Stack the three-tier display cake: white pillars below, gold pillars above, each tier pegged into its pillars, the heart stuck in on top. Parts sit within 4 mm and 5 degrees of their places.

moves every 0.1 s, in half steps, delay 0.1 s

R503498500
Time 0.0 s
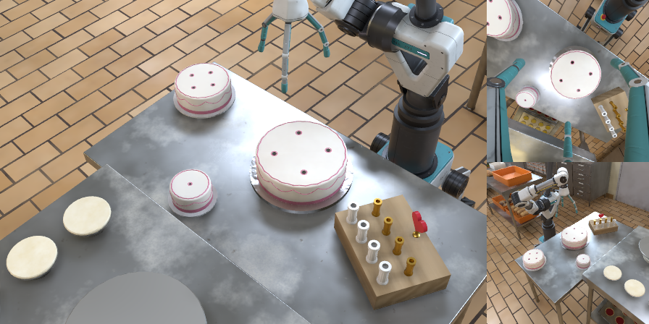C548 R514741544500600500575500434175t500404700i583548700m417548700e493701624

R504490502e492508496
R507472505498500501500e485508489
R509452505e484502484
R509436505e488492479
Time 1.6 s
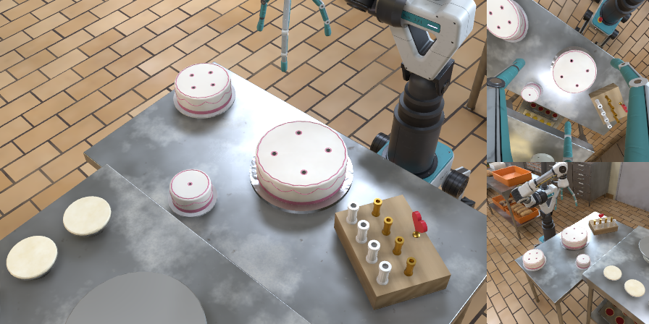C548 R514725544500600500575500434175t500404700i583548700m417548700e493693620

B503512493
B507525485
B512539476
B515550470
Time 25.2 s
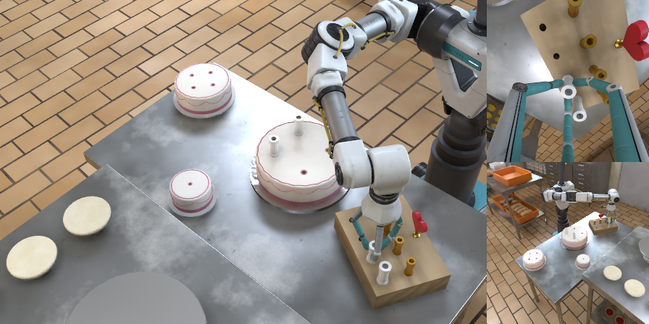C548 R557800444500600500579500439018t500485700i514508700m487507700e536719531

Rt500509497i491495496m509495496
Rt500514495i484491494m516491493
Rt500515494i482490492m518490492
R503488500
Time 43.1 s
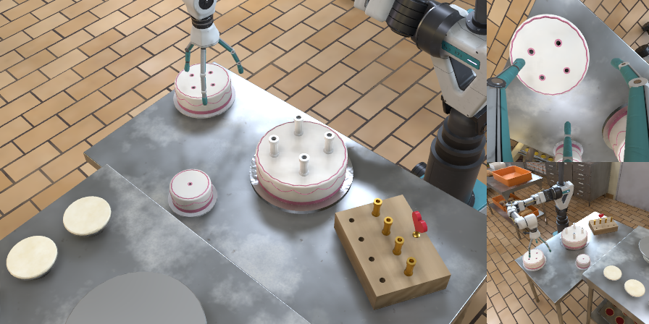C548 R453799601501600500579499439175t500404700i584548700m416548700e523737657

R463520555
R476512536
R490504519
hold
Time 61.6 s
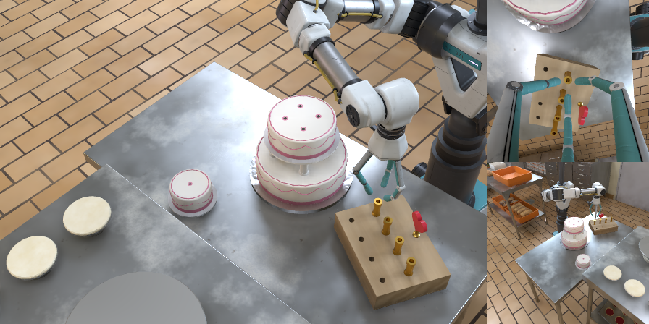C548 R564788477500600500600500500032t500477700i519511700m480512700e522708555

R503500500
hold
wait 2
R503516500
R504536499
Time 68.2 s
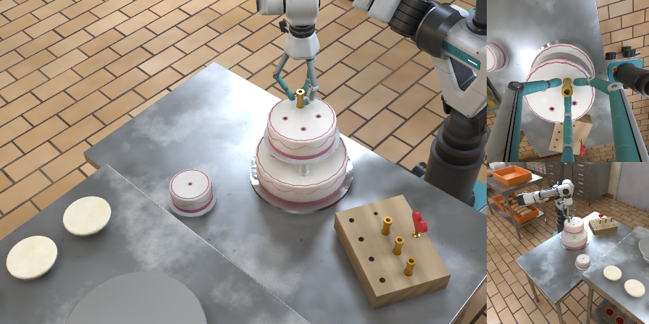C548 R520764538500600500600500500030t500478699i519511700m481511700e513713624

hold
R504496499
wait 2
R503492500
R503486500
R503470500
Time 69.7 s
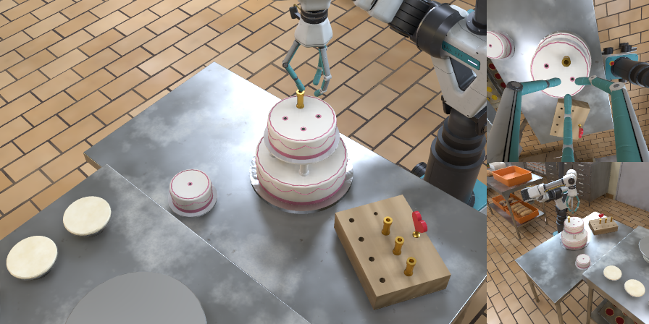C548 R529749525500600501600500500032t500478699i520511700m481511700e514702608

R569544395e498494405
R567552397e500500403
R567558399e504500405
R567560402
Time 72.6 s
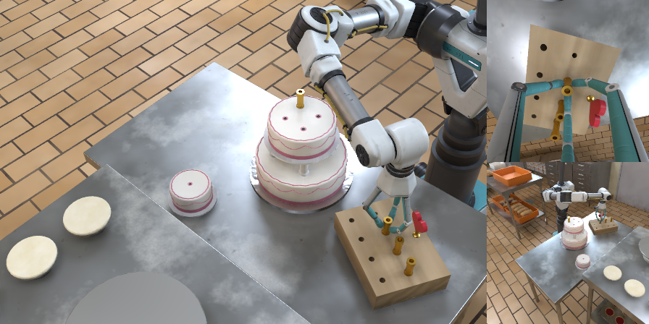C548 R568802463500600500600500500015t500486699i512507700m488507700e528716541

Rt500501500i498499500m501499500
Rt500505498i492495497m507495497
Rt500510496i486491493m514492494
Rt500514494i482489491m518490492
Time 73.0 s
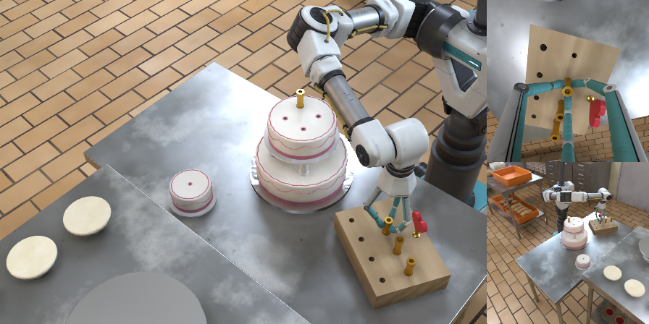C548 R568802463500600500600500500012t500487699i510506700m489506700e528716541

R503500500t500513495
hold
hold
R502478499
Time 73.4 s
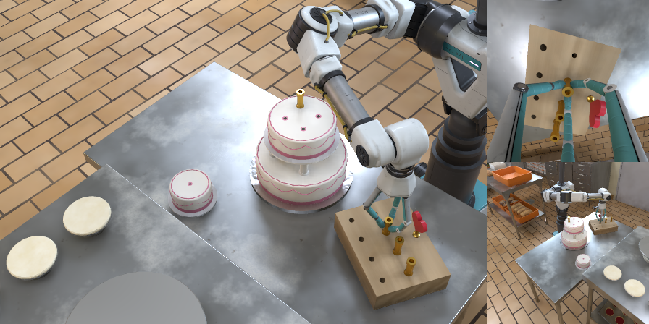C548 R568802463500600500600500500010t500488699i510506699m490506699e528716541

R502454499
R502420499
R501400504
R492384512
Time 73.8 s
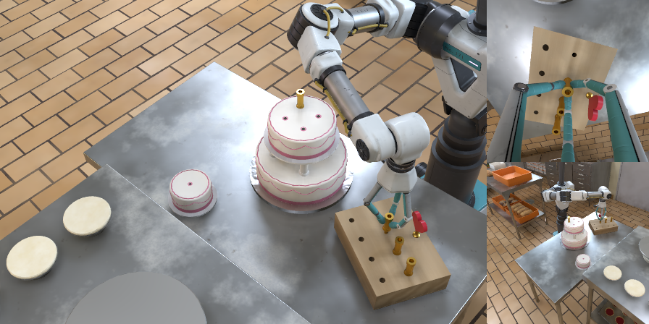C548 R568794463500600500600500500010t500488699i510506699m490506699e529711543

R481378527
R465382542
R451390557
R440404569
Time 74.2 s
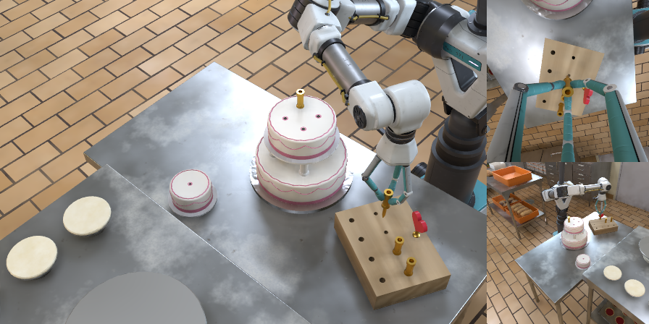C548 R564774468500600500600500500010t500488699i510506699m490506699e527702551

R432414578
R427424585
R424432587
R421438590e472488597
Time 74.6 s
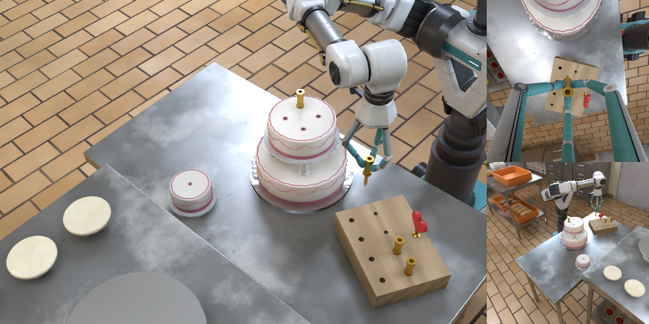C548 R552760481500600500600500500010t500488699i510506699m490506699e521698567

R420444591
R419448594
R418454595
R415462595
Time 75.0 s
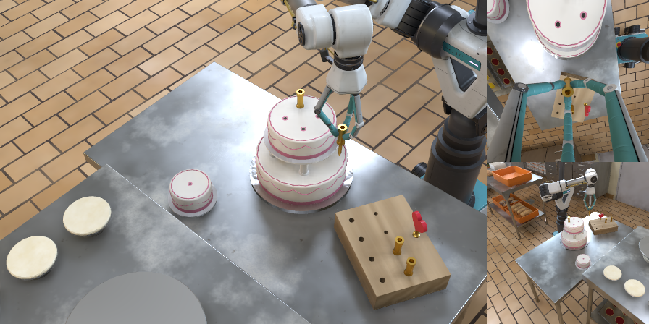C548 R537750497500600500600500500010t500488699i510506699m490506699e517698584

R415472598
R415488598
R418504595e486526593
R426514583
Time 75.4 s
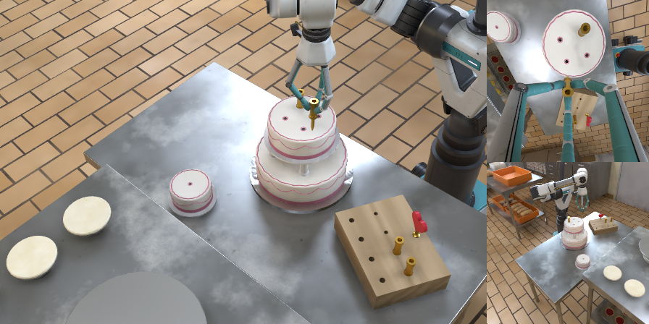C548 R522746514500600500600500500010t500488699i510506699m490506699e514701601

R439518570
R456516550
R471512534
R487506519
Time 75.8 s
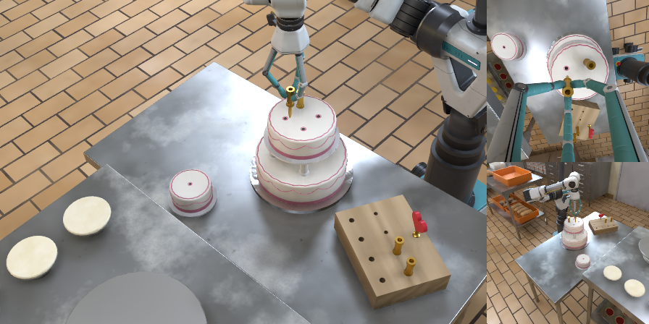C548 R511750525500600500600500500010t500488699i510506699m490506699e513705610

hold
hold
hold
hold
hold
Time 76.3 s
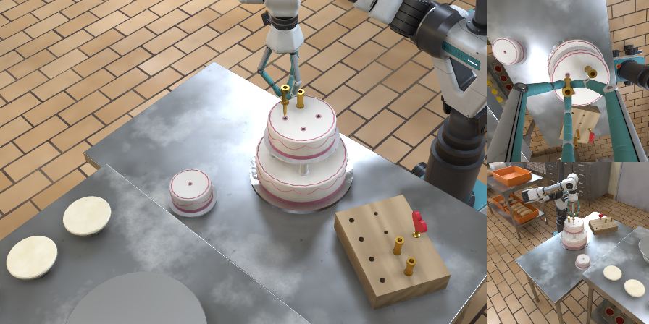C548 R510750527500600500600500500010t500488699i510506699m490506699e513706611

R503496497
R503494497
hold
R504496499
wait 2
R504510502
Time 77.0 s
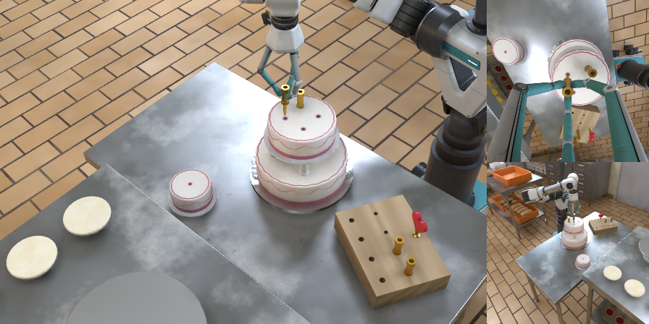C548 R510750527500600500600500500010t500488699i510506699m490506699e513705611

R504524502
R504540502
R503548500
R503550500t500512496i484489492m517489492
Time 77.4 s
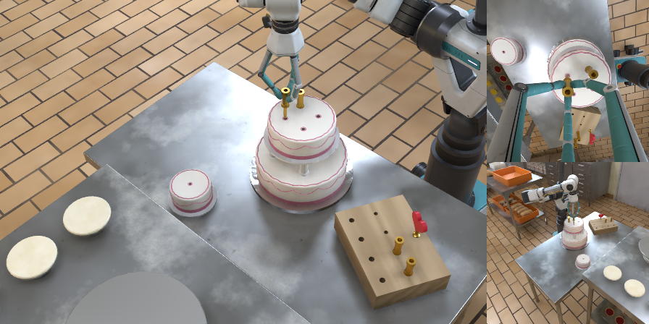C548 R510755527500600500600500500010t500488699i510506699m490506699e512708612

R503548500
R503538500
R503526500t500509498i487492495m513492495
Rt500503499i496497498m504497498
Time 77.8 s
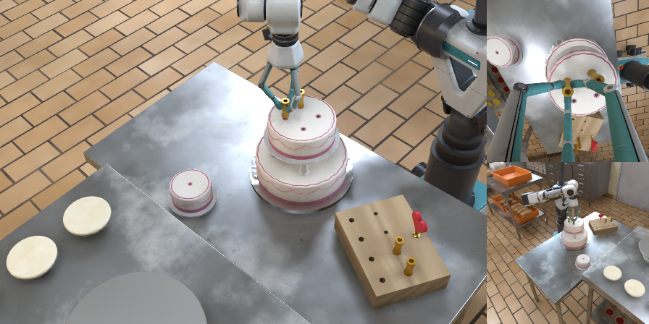C548 R510763527500600500600500500010t500488699i510506699m490506699e511711613

Rt500500499i500501500m500501500
Rt500499499i501501500m499501500
Rt500499500i501501500m499501500
Rt500498500i502501500m498501500
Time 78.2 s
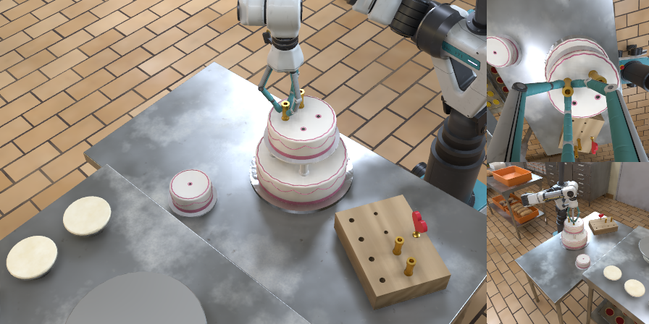C548 R510764527500600500600500500014t500486698i511507699m488507699e511712614

Rt500494500i506503500m495503500
Rt500493501i507504500m493504500
hold
hold
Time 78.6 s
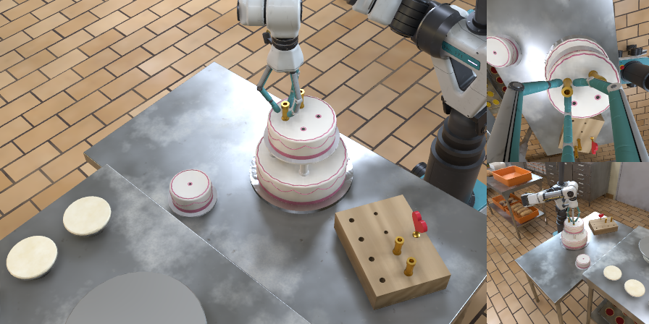C548 R510764527500600500600500500028t500479699i518510699m482510699e511712614

R502492499t500499500
R502486499
R504470499
R506452498
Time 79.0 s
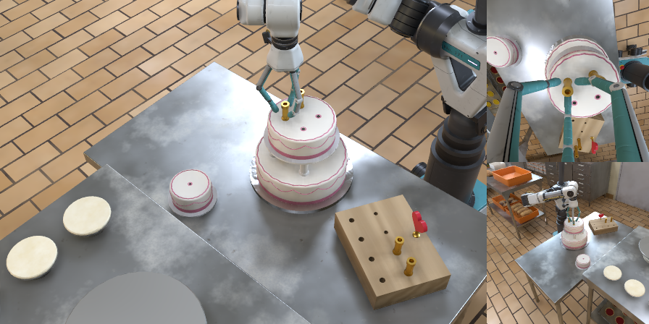C548 R510763527500600500600500500031t500478700i519511699m481511699e511711613

R511426491e511468485
R519408479e515456472
R538412455e523440452
R558432433e525438437
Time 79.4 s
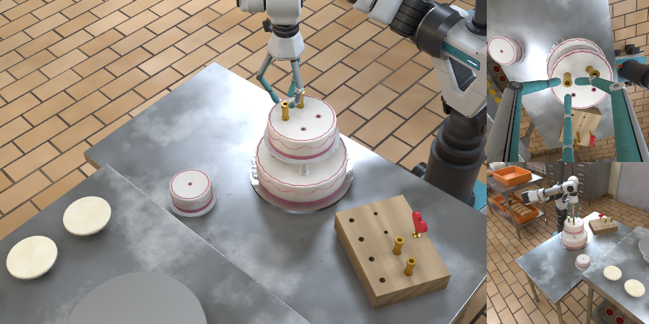C548 R511751525500600500600500500031t500478699i519511699m481511699e513704608

R573464413500500500500e524446423
R579492402
R581516401
R579532402
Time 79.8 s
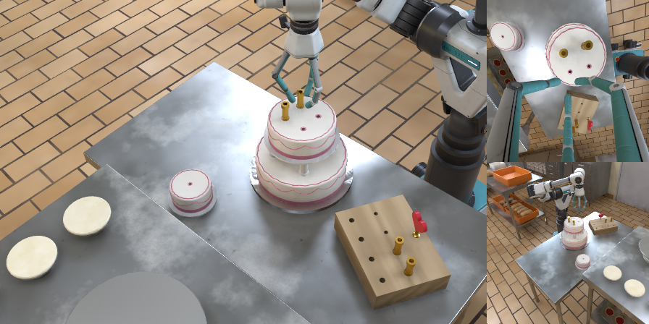C548 R523745511500600500600500500031t500478699i519511699m481511699e517696594

R579544405
R578550406
R577554409
R575558409
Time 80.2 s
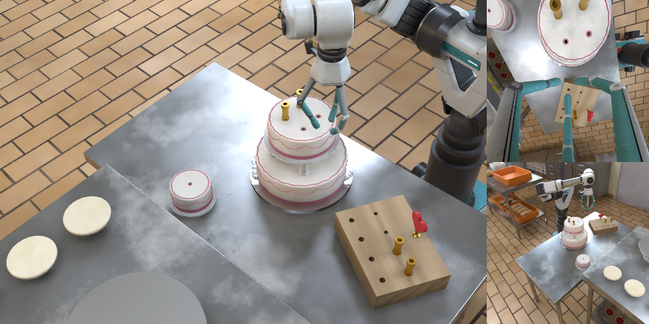C548 R536753494500600501600500500031t500478699i519511699m481511699e519696578

R576562410e521514410
R574564411e525516408
R573566413e528520409
R573568413e525536406
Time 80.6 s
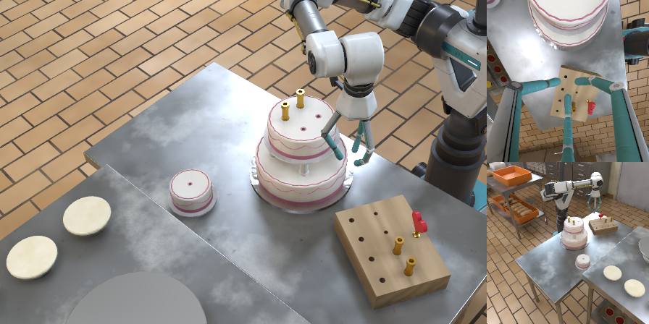C548 R547762481500600500600500500031t500478699i519511699m481511699e523697566

R572568411e528542406
R573568413
R571566414
R568564416
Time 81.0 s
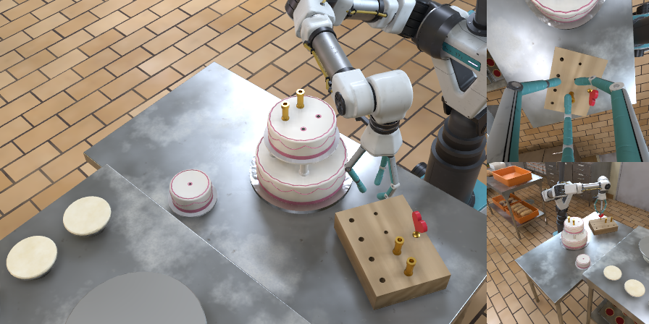C548 R560776464500600501600500500031t500478699i519511699m481511699e530705545

R563556426
R552548438
R538536455
R527524470
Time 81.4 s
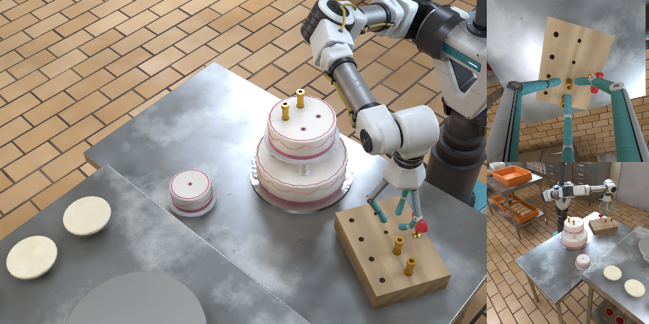C548 R571786451500600501600500500031t500478699i519511699m481511699e538710533

hold
hold
R504500499
hold
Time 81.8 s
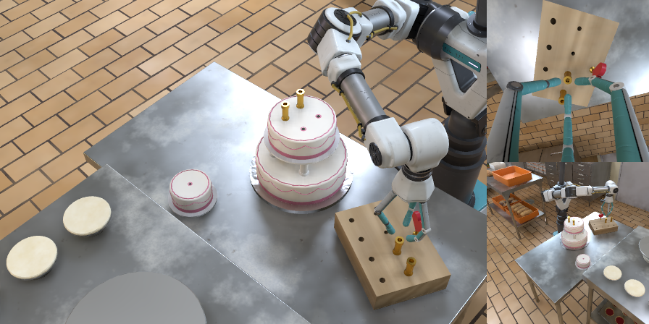C548 R573788448500600500600500500031t500478699i519511699m481511699e539711531

hold
hold
hold
R501498502
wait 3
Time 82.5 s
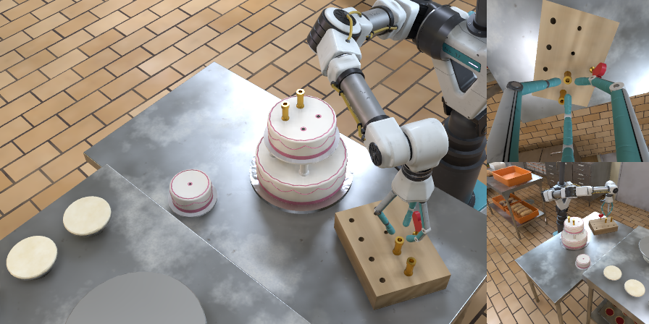C548 R573788448500600500600500500031t500478699i519511699m481511699e539711531

R503518500
R503538500
R503558500
R503566500t500503500i498499500m502499500
R503556500t500505500i496497500m504498500
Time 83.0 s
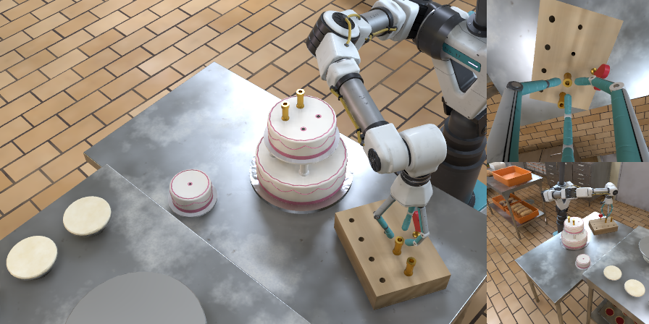C548 R573795448500600500600500500031t500478699i519511699m481511699e538715531

R504542502t500505500m504498500
R503522500t500505500i496498500m504498500
Rt500505500i496498500m504498500
Rt500505500i496498500m504498500
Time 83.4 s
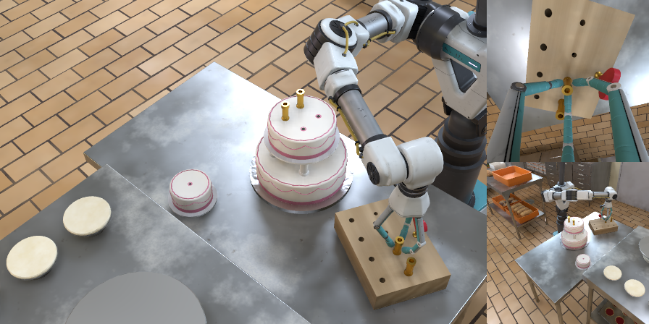C548 R573802449500600500600500500019t500485699i514508699m486509699e537718530

Rt500505500i496498500m504497500
Rt500501500i496497500m504497500
Rt500503499i496498499m503498499
Rt500509497i490494496m509495496
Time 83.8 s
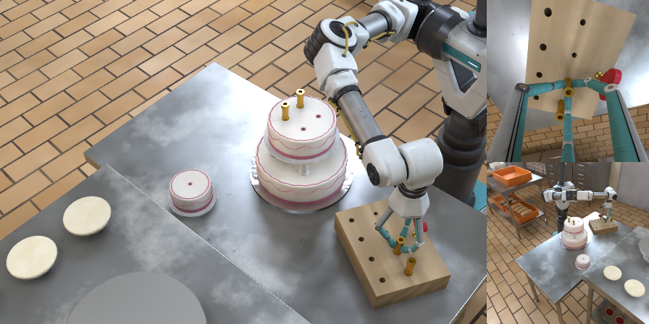C548 R573802449500600500600500500013t500487700i512506700m488507700e537718530

Rt500514495i484491493m516491493
Rt500514494i483490492m517490492
Rt500513495
hold
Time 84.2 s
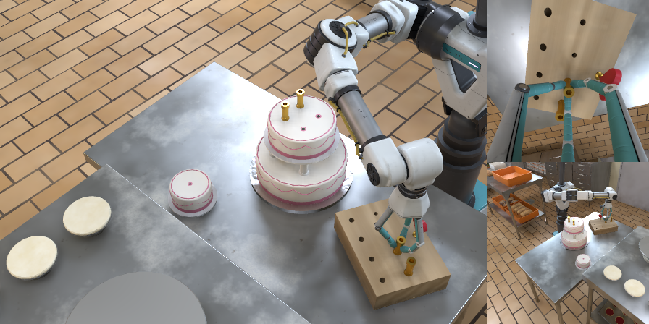C548 R573802449500600500600500500010t500490699i510506699m489506699e537718530

hold
R503476500m517491493
R503452500
R503420500
R501400504
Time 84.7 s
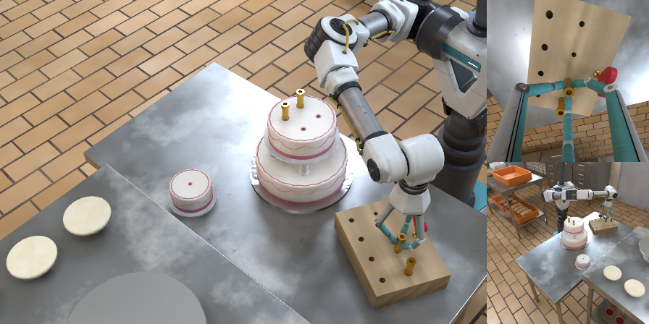C548 R573796449500600500600500500010t500490699i510506699m489507699e538715531

R493384516
R486378533
R474384556
R465394574
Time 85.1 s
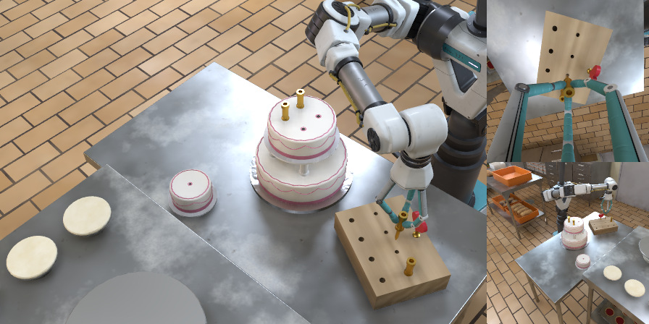C548 R570776453500600500600500500010t500490699i511506699m489507699e537705537

R455410590
R450422599
R447434608e453466602
R445440612e453476605
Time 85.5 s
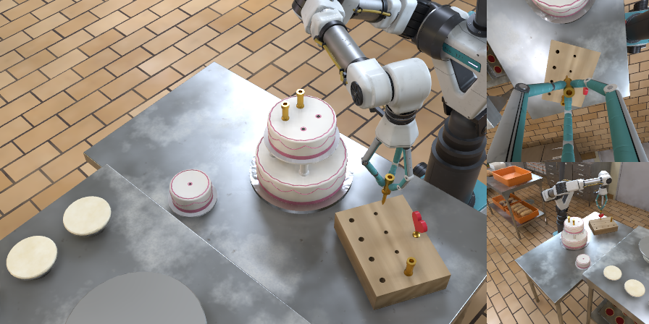C548 R562762469500600499600500500010t500490699i511506699m489507699e529698553

R445448614e455482608
R445452614
R442456614
R443458616
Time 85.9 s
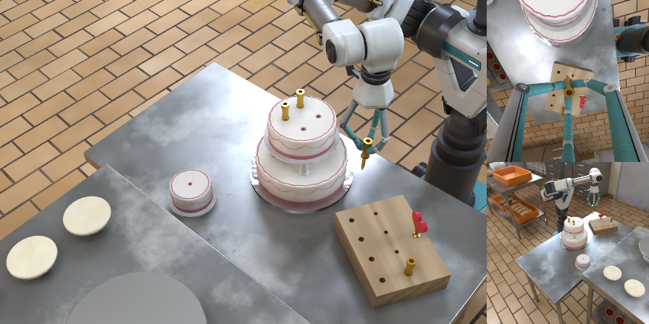C548 R551754489500600499600500500010t500490699i511506699m489507699e522695573

R443462616
R442468617
R440476618
R443484616e483524616
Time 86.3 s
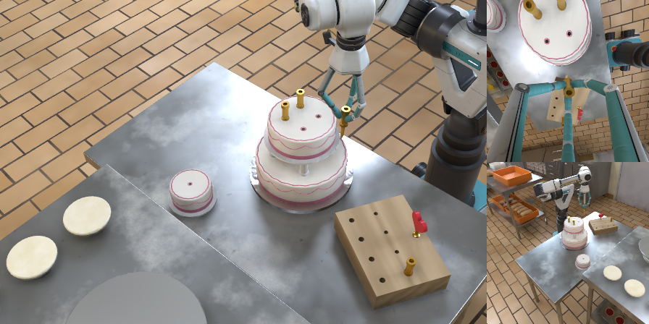C548 R540748509500600499600500500010t500490699i511506699m489507699e516697593

R450494605e488526607
R457502589e492526590
R472510560t500511496i482490492
R486516536
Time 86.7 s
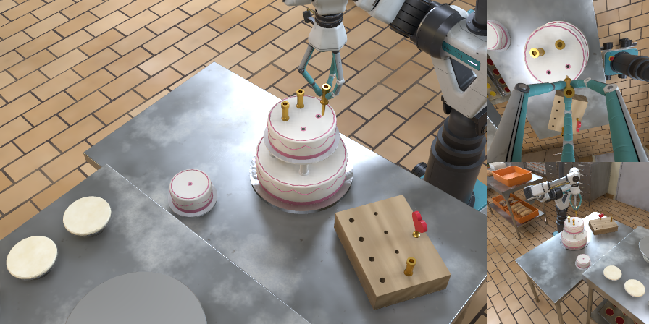C548 R532748526500600499600500500010t500490699i510506699m489507699e515701609

R496514514
hold
R503500500
hold
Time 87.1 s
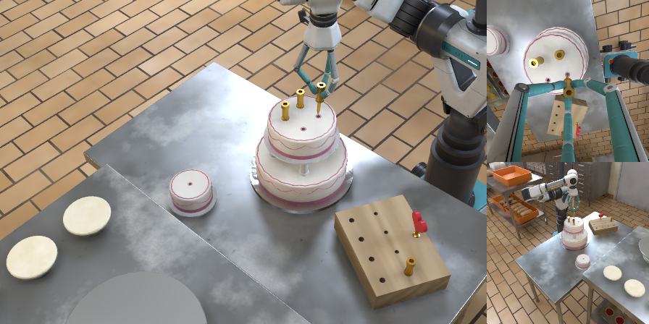C548 R531750528500600500600500500010t500490699i510506699m489507699e514702611

hold
R500502500502500496500
R496510501502500490500
R496526501501500489500
R496542501
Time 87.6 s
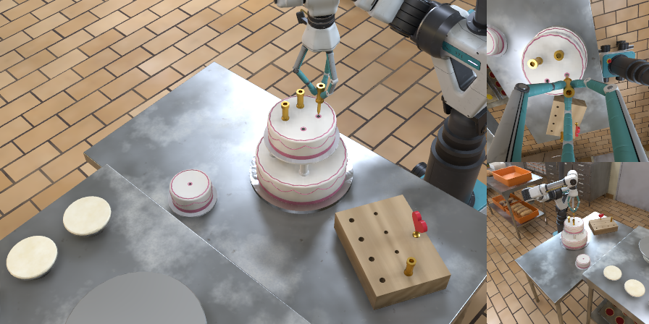C548 R531752528504600501600496500010t500490699i510506699m489506699e513704611

R500554500
R503556500
R503550500
R503536500t500508497i486493494m513493495
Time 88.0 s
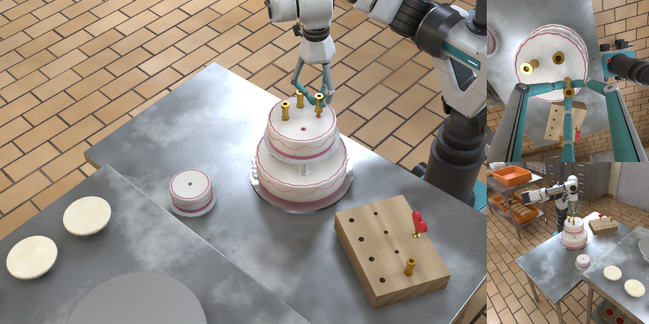C548 R530762528506600501600494500010t500490699i510506699m489506699e512709613

Rt500503499i495498498m505498498
Rt500499500i501500500m499500500
Rt500499500i501500500m499501500
Rt500498500i501500500m499501500
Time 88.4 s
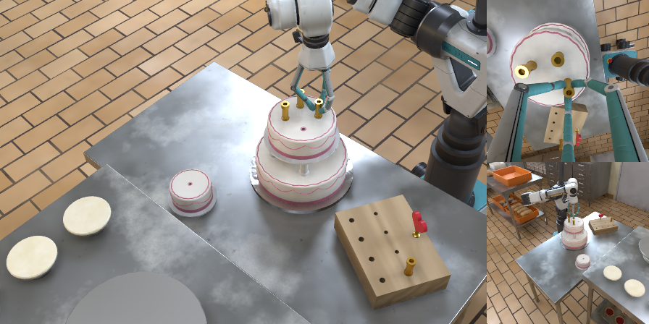C548 R530764528506600500600494500014t500488699i512507700m487508699e511710613

Rt500498500i502501500m498501500
Rt500494500i505503500m496502500
Rt500492500i507504500m494503500
Rt500493500
hold
